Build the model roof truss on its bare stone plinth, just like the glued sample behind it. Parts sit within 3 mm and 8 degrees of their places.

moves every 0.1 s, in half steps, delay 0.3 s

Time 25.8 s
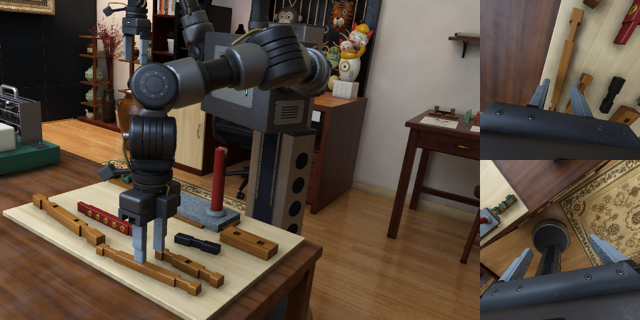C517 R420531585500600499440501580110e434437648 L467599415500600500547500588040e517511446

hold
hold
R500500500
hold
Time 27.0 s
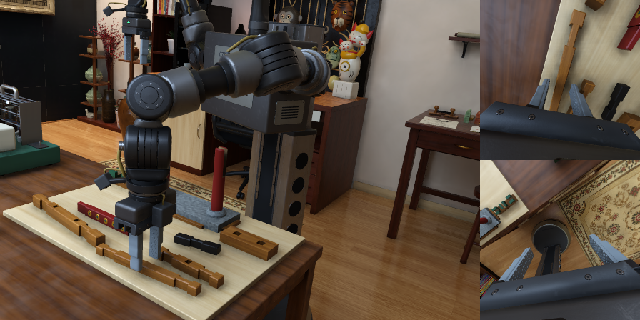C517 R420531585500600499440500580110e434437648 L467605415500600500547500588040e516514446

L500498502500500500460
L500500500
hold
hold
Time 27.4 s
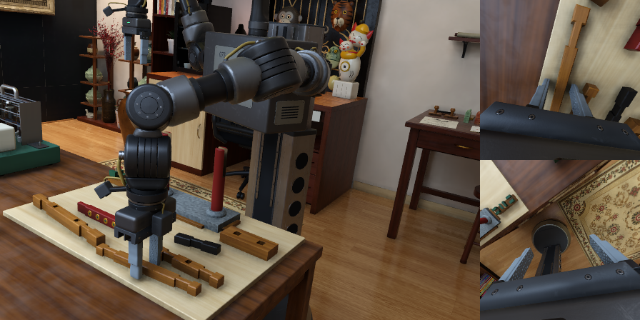C517 R420531585500600499440500580110e434437648 L467608415500600500547500588040e515516446

hold
hold
hold
hold
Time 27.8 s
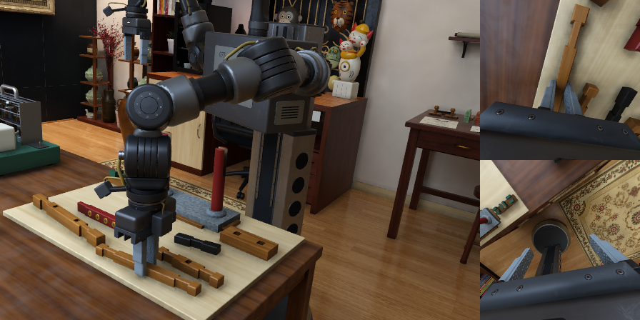C517 R420531585500600499440500580110e434437648 L467608415500600500547500588017e515516446

L501472504500502500500
L503444509
L504418525500502500500
L507410542500502500500
L510410559500504500500
L512416569e538434505
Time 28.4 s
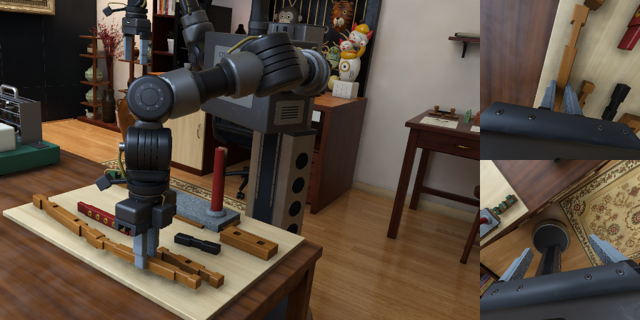C517 R420531585500600499439500580110e434437648 L467603416500600500548500588017e517512446

L513424579502504498500e535432510
L514430584e530432515
L515436590502504498500e527436517
L516440592
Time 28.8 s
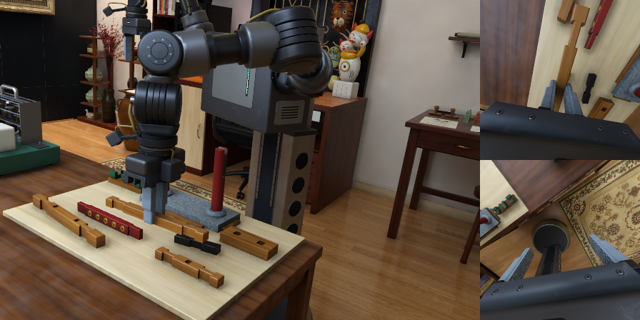C517 R420531585500600499440500580110e434437648 L469583428499600499550501587017e527496446

L516444594502504500500e521448518
L516448594e514444525
L515454598500502498500
L517458602500504498500
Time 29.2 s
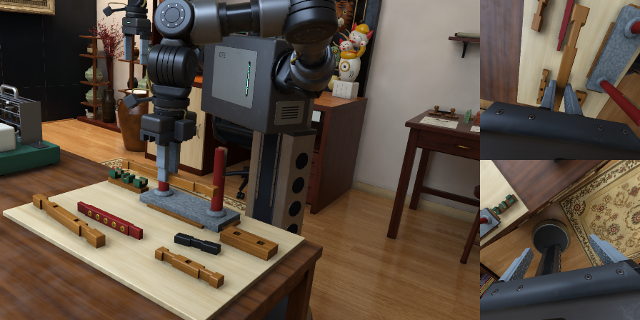C517 R420531585500600499440500580110e434437648 L472570447499600500552501585017e532484450

L517464602
L517470598502502498500
L515484588502502498500
L512496573
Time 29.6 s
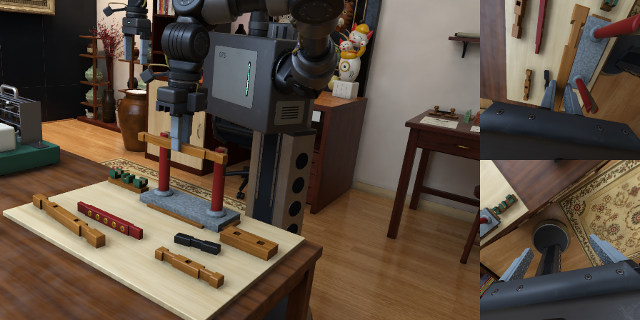C517 R420531585500600499440500580110e434437648 L474561464499600499554501584017e533477453

L507506550502502500500
L503510527
L502510513
L501508504
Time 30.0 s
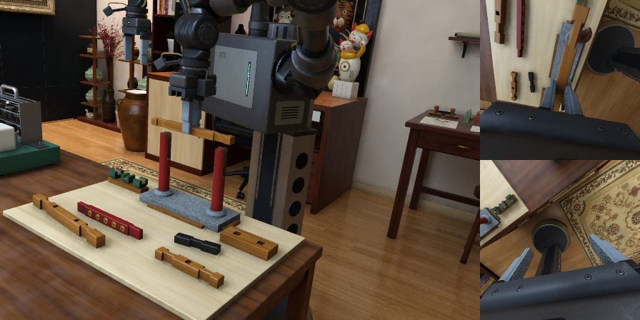C517 R420531585500600499440500580110e434437648 L477558483500600499555501584017e531473457

hold
hold
L500500500
hold
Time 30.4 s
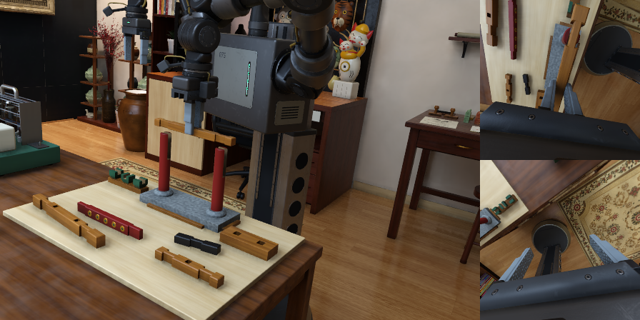C517 R420531585500600499439500580110e434437648 L478559486499600500555500583017e530473456

hold
L500508500500500498500e495498503
L500516500
L500520500
L500522500
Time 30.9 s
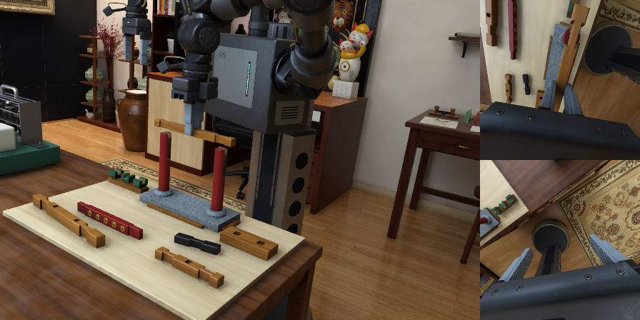C517 R420531585500600499439500580110e434437648 L478560486500600500555500583017e530474456

L500532500
L500544500
L500552500
L500552500
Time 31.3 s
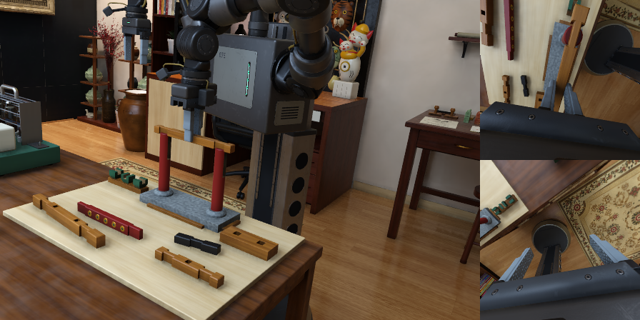C517 R420531585500600499440500580110e434437648 L478565486500600500555500583017e528476455

L502546500
L502538500
L500522500
L500508500
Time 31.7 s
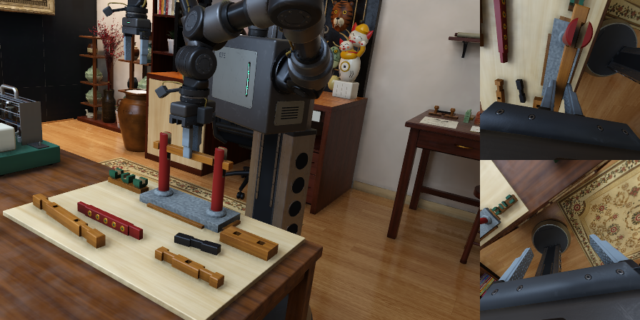C517 R420531585500600499440500580110e434437648 L478576486501600500555500583017e524483453

hold
hold
hold
L500500500500500500515
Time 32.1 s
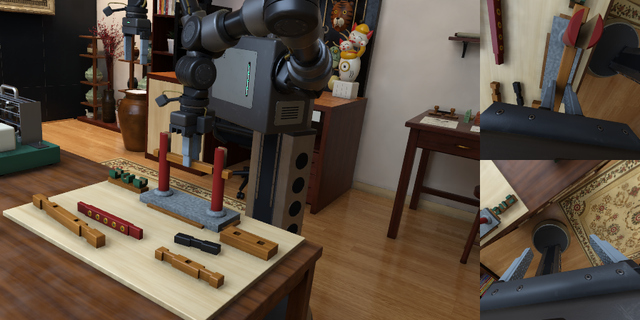C517 R420531585500600499440500580110e434437648 L478579486500600500555500583017e523485452

hold
hold
hold
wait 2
L500488500e501484508
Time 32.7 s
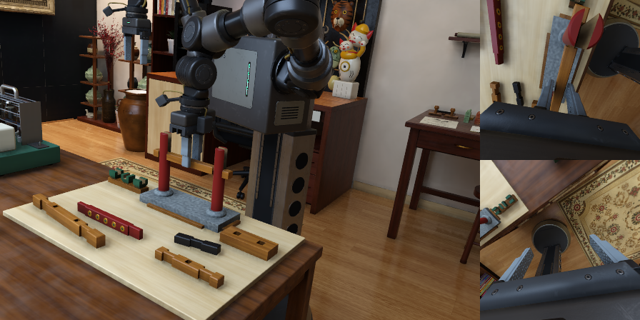C517 R420531585500600499439500580110e434437648 L478579486500600500555500583032e523485452

L498464500
L485452491
L465458478
L442476461500500500506
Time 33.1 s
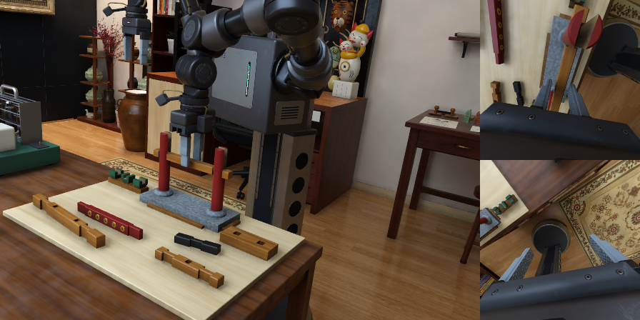C517 R420531585500600499440500580110e434437648 L478576486500600500555500583032e524482453

L421498450
L414520444
L414532444e436524515
L418542445
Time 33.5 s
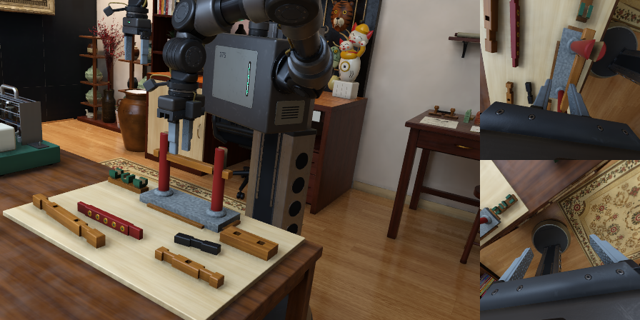C517 R420531585500600499440500580110e434437648 L469570480500600500555500583034e523480455

L420550447
L425558450
L433566454
L443568464
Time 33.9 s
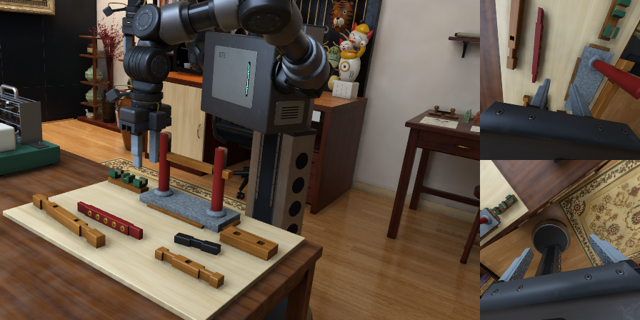C517 R420531585500600499440500580110e434437648 L450578467501600501555499583038e507487458

L460566475
L476554484
L491536492
L496520497
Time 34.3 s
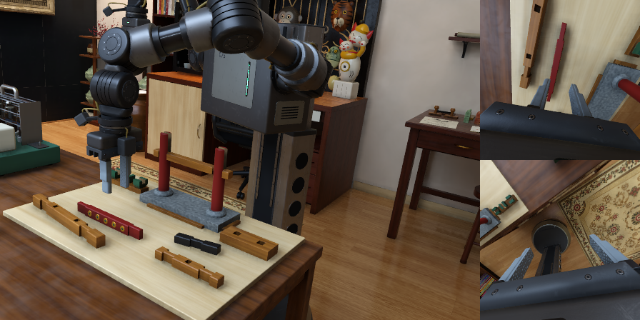C517 R420531585500600499439500580110e434437648 L439590460501600501555499583038e498495461

L498510500
L500506500
hold
L500502500
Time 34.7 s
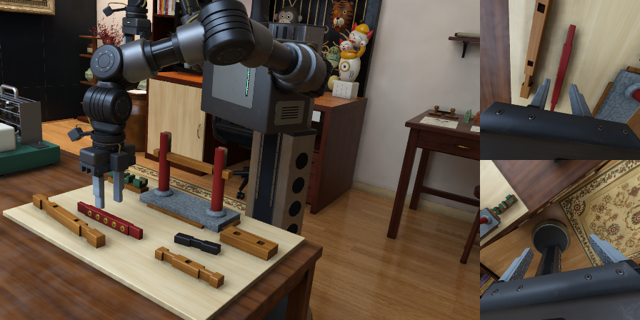C517 R420531585500600499439500580110e434437648 L437597458500600500555500583038e494501461

hold
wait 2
L500522502500498500500
L498544502
L498552502e493544495
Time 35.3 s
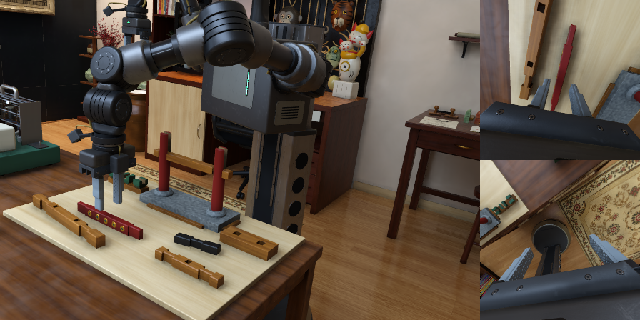C517 R420531585500600499440500580110e434437648 L437597458500600500555500583038e494502461

L498542500e495540495
L500526498
hold
hold
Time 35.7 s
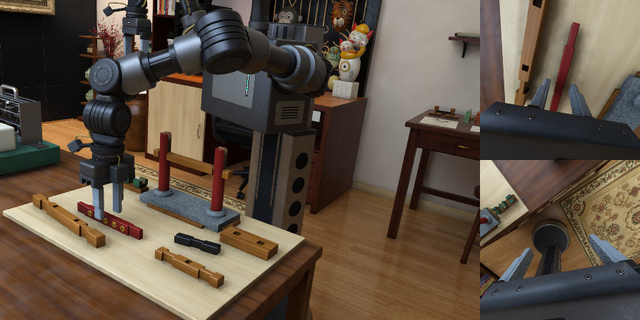C517 R420531585500600499440500580110e434437648 L436605459500600500555500584038e492509460

L502500502500500500462
hold
L500500500
hold
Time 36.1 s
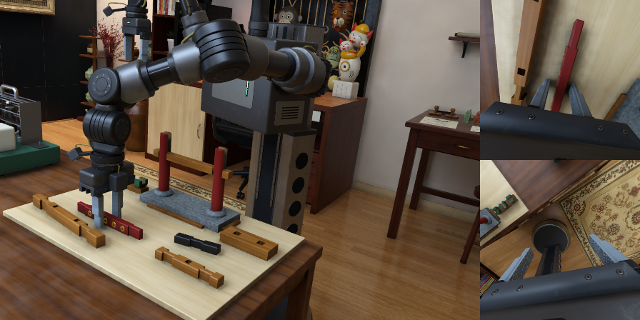C517 R420531585500600499439500580110e434437648 L436607459500600500555500584038e492510460

hold
hold
hold
hold
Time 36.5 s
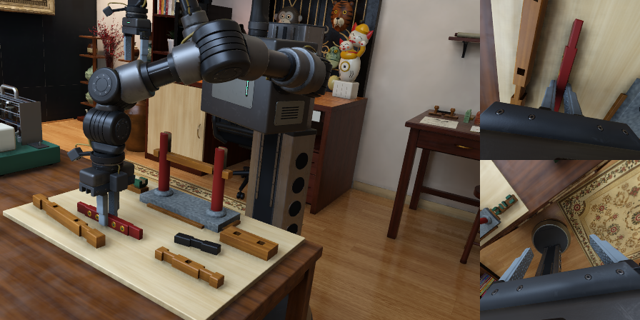C517 R420531585500600499440500580110e434437648 L436608459500600500555500584015e492511460

L502470500
L508438503
L518412511
L531402522
L542398530
L553404534
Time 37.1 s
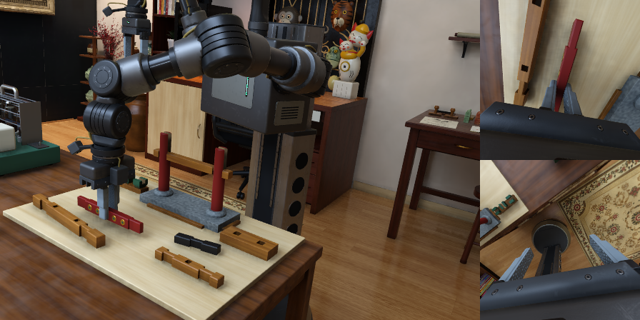C517 R420531585500600499439500580110e434437648 L437600459500600500555500584015e495503459

L562410539
L568416542e561428499
L573422547500500498500e562424507
L576428552e564434505
